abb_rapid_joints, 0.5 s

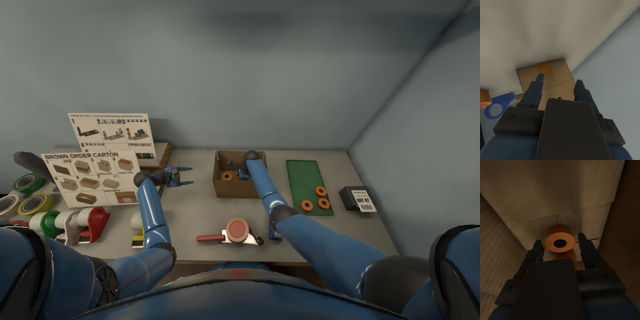R joints -18 29 61 15 -85 108, 581 5 35, 0 27 -96, -100 2 0, 69. L joints 27 10 92 50 -88 65, 560 265 125, 48 -61 -62, 85 14 51, 60. Torso joints 785. Base. Head 0 52. Camera 105 0 844, 61 0 -79, 0 -100 0
T_ROB_R: MoveAbsJ [-17.7,28.9,60.7,15.1,-84.6,107.9], vmax, fine, tool0;
T_ROB_R: g_MoveTo 69.0;
T_ROB_L: MoveAbsJ [26.6,9.6,91.9,49.9,-88.3,65.1], vmax, fine, tool0;
T_ROB_L: g_MoveTo 60.3;
Set_torso [784.9];
Set_base [0.0,0.0,0.0];
Set_head [0.0,52.1];

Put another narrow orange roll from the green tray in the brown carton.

T_ROB_R: MoveAbsJ [-14.6,26.5,80.0,15.9,-97.8,112.8], vmax, fine, tool0;
T_ROB_R: g_MoveTo 76.0;
